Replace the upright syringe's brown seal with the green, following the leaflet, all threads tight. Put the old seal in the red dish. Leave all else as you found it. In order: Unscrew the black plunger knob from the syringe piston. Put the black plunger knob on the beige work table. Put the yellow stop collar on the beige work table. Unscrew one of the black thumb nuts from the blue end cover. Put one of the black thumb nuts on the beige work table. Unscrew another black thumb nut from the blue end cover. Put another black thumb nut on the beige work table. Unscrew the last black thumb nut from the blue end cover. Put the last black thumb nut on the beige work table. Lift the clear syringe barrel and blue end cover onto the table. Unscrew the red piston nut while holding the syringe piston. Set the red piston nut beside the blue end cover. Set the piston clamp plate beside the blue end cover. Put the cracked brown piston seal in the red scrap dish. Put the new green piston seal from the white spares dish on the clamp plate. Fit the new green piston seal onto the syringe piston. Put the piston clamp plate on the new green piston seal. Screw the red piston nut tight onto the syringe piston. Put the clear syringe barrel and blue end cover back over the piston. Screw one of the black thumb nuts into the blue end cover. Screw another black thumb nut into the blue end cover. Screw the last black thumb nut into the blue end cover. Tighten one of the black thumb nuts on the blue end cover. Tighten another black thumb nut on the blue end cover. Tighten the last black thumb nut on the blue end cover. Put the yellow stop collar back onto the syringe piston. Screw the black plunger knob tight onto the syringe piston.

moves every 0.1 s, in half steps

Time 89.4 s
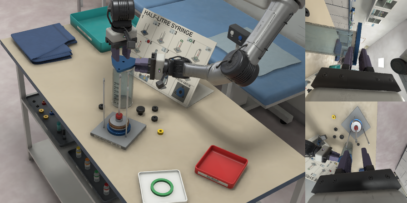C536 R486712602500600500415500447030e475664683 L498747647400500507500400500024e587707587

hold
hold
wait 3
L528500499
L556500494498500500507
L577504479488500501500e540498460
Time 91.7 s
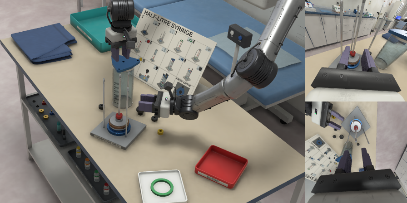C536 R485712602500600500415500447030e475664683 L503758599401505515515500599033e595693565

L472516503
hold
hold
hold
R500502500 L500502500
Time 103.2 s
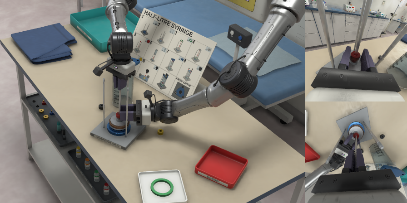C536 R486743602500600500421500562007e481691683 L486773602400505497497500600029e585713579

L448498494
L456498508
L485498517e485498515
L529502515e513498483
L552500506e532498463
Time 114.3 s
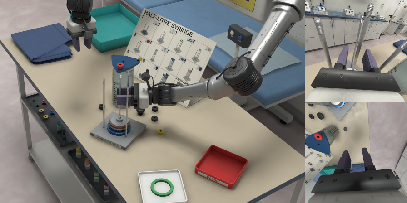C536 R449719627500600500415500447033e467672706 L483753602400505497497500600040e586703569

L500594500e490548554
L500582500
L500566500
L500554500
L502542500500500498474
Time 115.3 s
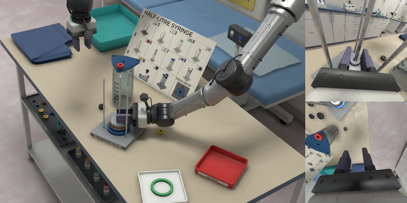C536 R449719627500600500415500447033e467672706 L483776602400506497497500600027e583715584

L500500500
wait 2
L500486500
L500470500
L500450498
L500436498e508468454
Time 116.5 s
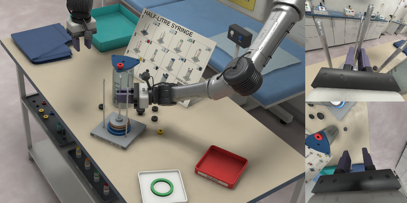C536 R449719626500600500415500447033e467672706 L483753602400505497497500600014e586703568

hold
L500500500500500500528
hold
hold
hold
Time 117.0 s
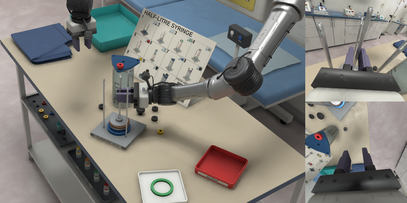C536 R449719627500600500415500447033e467672706 L483753602400505497497500600020e586703568

hold
hold
hold
hold
L500502500
L500520502
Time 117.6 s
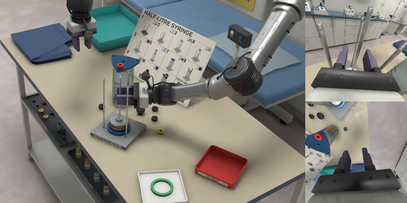C536 R449719627500600500415500447033e467672706 L483753602400505497497500600042e586703568

L500542502
L502564504
L500572502
L500570502
L500560500
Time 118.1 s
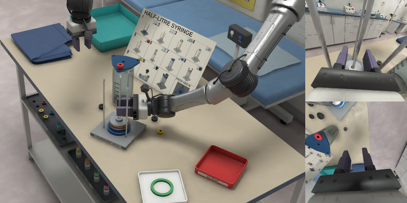C536 R449719627500600500415500447033e467672706 L483768602400505497497500600042e585712578

L500548500
L500538500
L500524500
hold
hold
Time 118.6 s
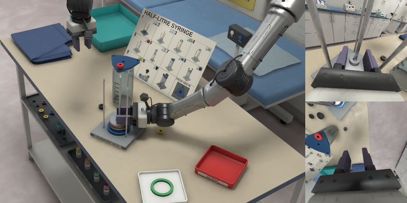C536 R449719627500600500415500447033e467672706 L483776602400505497497500600042e583716585

L500500500500500500472
hold
hold
hold
hold
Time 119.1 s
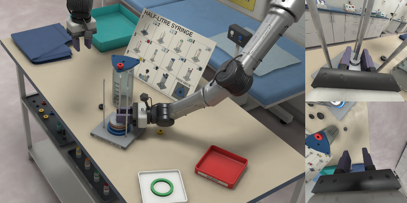C536 R449719627500600500415500447033e467672706 L483777602400505497497500600027e583716585

hold
hold
hold
L500486500
L500470500e501480472
L500450498
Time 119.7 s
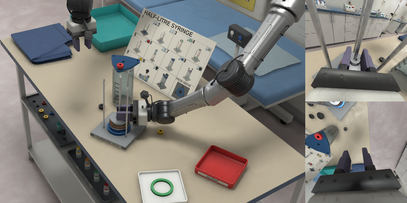C536 R449719627500600500415500447033e467672706 L483773602400505497497500600027e583714582

L500434498
L500422500
L500418500
L498416500e506456456
L498416500e506454458
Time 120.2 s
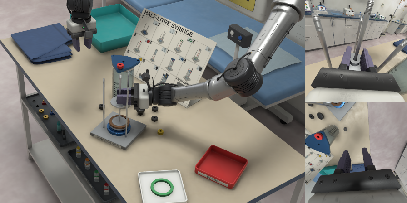C536 R449719627500600500415500447033e467672706 L483752602400505497497500600027e586705569

L498416500e502454462
L500418500e503456466
L500418500e503454468
L498418500e501452470
L498416500e499450472
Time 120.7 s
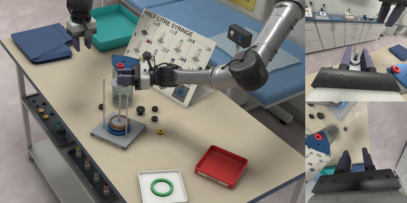C536 R449719627500600500415500447033e467672706 L483730602400505497497500600027e587692560

L500418504e497452476
L503430528e490462488
L506446556500502500500e478474503
L508470586500504500500
L510494600500506500500
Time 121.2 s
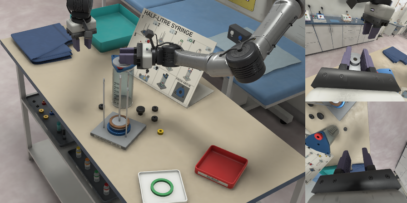C536 R449719626500600500415500447033e467672706 L484717615400505499499500600027e583684559

L511504608500506500500
L511504608500506500500
L511504608500506500500e458522552
L512508606500506500500e460526556
L512528596500506502500e468536557
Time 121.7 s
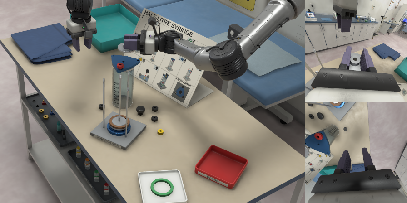C536 R449719627500600500415500447033e467672706 L487718643400505504504500600027e573691572

L509550580500506500500
L506566548
L503572520
L500564502
L500546500
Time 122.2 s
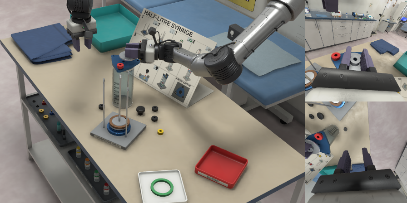C536 R449719627500600500415500447033e467672706 L488735652400505506506500600027e571702582

L500534500
L500528500500500500515e500508508
L500516500
hold
hold
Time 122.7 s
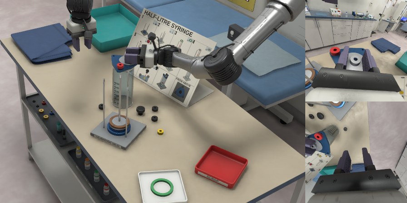C536 R449719627500600500415500447033e467672706 L488739652400505507507500600041e572704584

hold
hold
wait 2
L500470500
L500440496500498500540
L497412482500494500540
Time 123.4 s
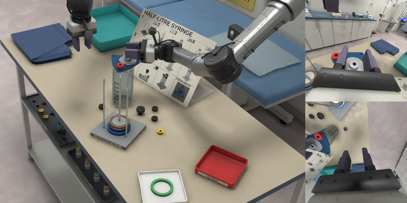C536 R449719627500600500415500447033e467672706 L488731651400505505505500600042e571702582

L498406462500488500540e494450462
L497424428500478500540e504456458
L494454398500468498540e518472457
L493478382502462498536e526486461
L495490378502460498500
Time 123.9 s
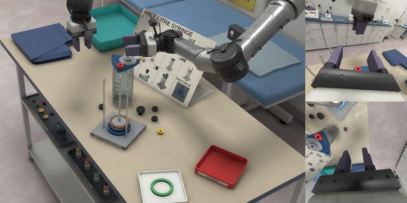C536 R449719627500600500415500447033e467672706 L487717631401507484484500599067e574693571

L497496376500460498500
L497502380500460498500
L498532400500468498500
L499564428500476498500
L500586464500486500500e509536518
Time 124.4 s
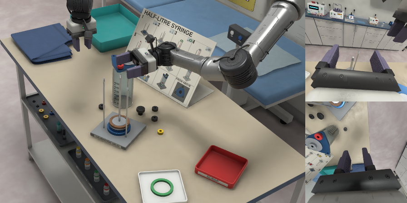C536 R449719627500600500415500447033e467672706 L486723604411509455455500589085e581695567

L500592490
L500594500
L502596502
L502596502
L500594502
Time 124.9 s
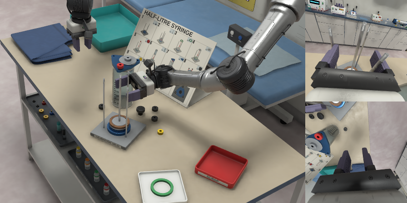C536 R449719627500600500415500447033e467672706 L486750602412508453453500588085e582707576

L500592502e496536544
L500590500
L500578500
L502564500
L502550500
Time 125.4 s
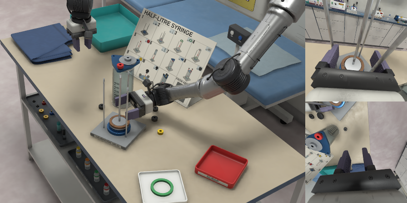C536 R449719627500600500415500447033e467672706 L486770602412508453453500588085e581716587

L500540500
L500522500
L500508502
hold
hold
L500508498
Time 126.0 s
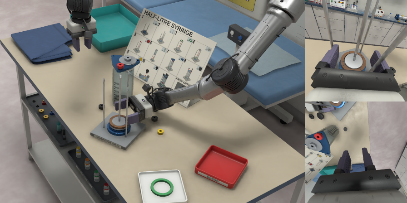C536 R449719627500600500415500447033e467672706 L486775603412508453453500588085e581718592

L498516496
L496520496
L492518496
L492516496
L494514496
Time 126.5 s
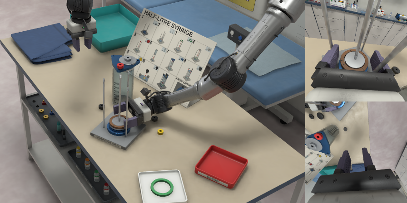C536 R449719627500600500415500447033e467672706 L485779601412508453453500588085e580720596

hold
L498502500
hold
L500500500502500500481
hold
